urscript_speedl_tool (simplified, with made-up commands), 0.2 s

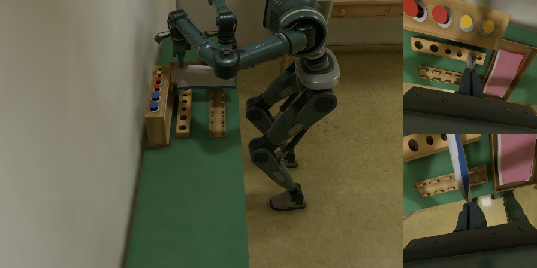R 59 1005 1440, 0 100 0, 2 0 100, 3. L -124 996 1449, -1 100 -1, 3 1 100, 2. Base. Camera 1195, -3 69 72, 100 4 0

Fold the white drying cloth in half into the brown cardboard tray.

right: speedl(in_tool([0.000, 0.000, 0.000, 0.00, 0.00, 0.00]), a=5)
right: rq_move(254)
left: speedl(in_tool([0.000, 0.000, 0.000, 0.00, 0.00, 0.00]), a=5)
left: rq_move(249)
set_base([-0.002, -0.095, 0.00])
